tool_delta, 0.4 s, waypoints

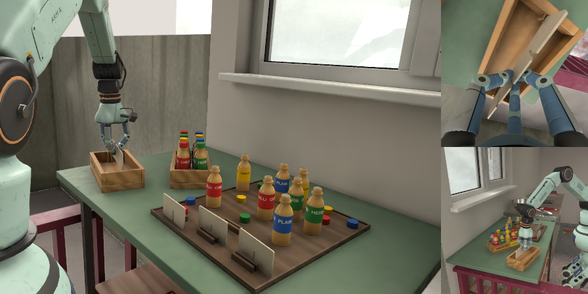R -311 290 982, 4 100 4, -87 5 -48, 0, tips 0 -9 146, 5 4 146, -5 4 146. Base. Camera 382, 1 26 97, 100 -6 0

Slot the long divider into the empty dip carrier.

R501501517499505500519t500520487i476486481m523486481 B500500500
